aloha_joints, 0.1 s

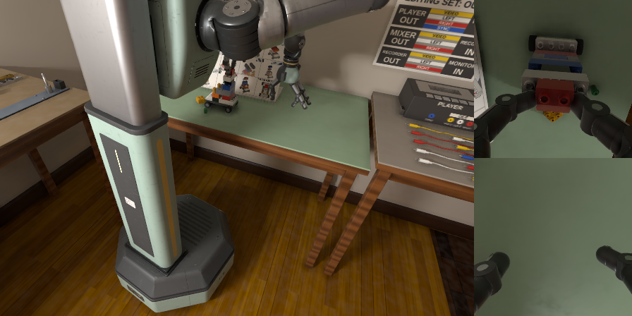R joints 115 45 -127 119 -65 6 -110, 461 -243 816, 0 0 -100, -1 -100 0, 76, tips 0 -48 145, 23 103 129, 0 46 146, -23 103 129. L joints 133 3 -117 120 -49 25 -143, 382 -24 916, 2 0 -100, -98 -19 -2, 25, tips 0 23 144, 23 -100 132, 0 -20 146, -23 -99 132. Torso joints 632. Base. Camera -510 -574 1299, 68 37 -63, 52 -85 7
[2.320, 0.059, -2.042, 2.094, -0.853, 0.435, -2.503, 0.20, 0.000, 0.023, 0.144, 0.023, -0.100, 0.132, 0.000, -0.020, 0.146, -0.023, -0.099, 0.132, 2.002, 0.783, -2.212, 2.071, -1.140, 0.107, -1.918, 0.60, 0.000, -0.048, 0.145, 0.023, 0.103, 0.129, 0.000, 0.046, 0.146, -0.023, 0.103, 0.129, 0.632, 0.000, 0.000, 0.000]

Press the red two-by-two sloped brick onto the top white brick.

[2.320, 0.052, -2.061, 2.099, -0.834, 0.423, -2.499, 0.08, 0.000, -0.002, 0.133, 0.023, -0.094, 0.137, 0.000, 0.016, 0.127, -0.023, -0.093, 0.137, 2.001, 0.782, -2.212, 2.070, -1.139, 0.107, -1.919, 0.61, 0.000, -0.048, 0.145, 0.023, 0.103, 0.129, 0.000, 0.047, 0.146, -0.023, 0.103, 0.129, 0.632, 0.000, 0.000, 0.000]
